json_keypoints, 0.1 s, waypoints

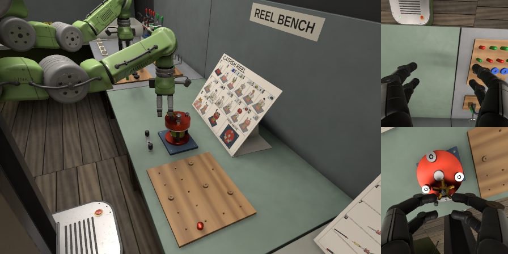R 473 -78 144, 0 0 -100, -34 -94 0, 24, tips 19 -20 130, 18 20 130, -18 20 131, -18 -20 131. L 446 401 203, 0 0 -100, -1 100 0, 108, tips 18 62 147, 18 -62 146, -18 -62 147, -18 62 147. Base. Camera 229 -758 588, 38 73 -57, 90 -43 6
{"right": {"points": [473.0, -77.8, 263.5, 480.4, -56.7, 143.6, 465.5, -98.3, 143.5], "thumb": [18.6, -20.1, 130.4], "index": [18.4, 20.2, 130.3], "middle": [-18.4, 20.3, 130.6], "ring": [-18.4, -20.3, 130.7]}, "left": {"points": [446.1, 401.1, 323.2, 445.6, 464.9, 203.0, 446.5, 336.6, 203.3], "thumb": [18.1, 62.4, 146.8], "index": [18.4, -61.9, 146.4], "middle": [-18.4, -62.1, 146.8], "ring": [-18.4, 61.5, 146.8]}, "base": [0.0, 0.0, 0.000]}

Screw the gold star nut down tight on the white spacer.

{"right": {"points": [472.6, -78.3, 259.9, 478.7, -56.9, 140.0, 466.0, -99.3, 139.9], "thumb": [18.5, -19.9, 129.9], "index": [18.4, 20.8, 131.1], "middle": [-18.4, 19.9, 130.5], "ring": [-18.4, -20.0, 130.5]}, "left": {"points": [445.4, 400.5, 323.3, 445.8, 464.3, 203.3, 446.3, 336.6, 203.4], "thumb": [18.7, 62.7, 146.5], "index": [18.4, -61.8, 147.2], "middle": [-18.4, -61.7, 147.1], "ring": [-18.4, 62.2, 146.7]}, "base": [0.1, -0.3, 0.000]}
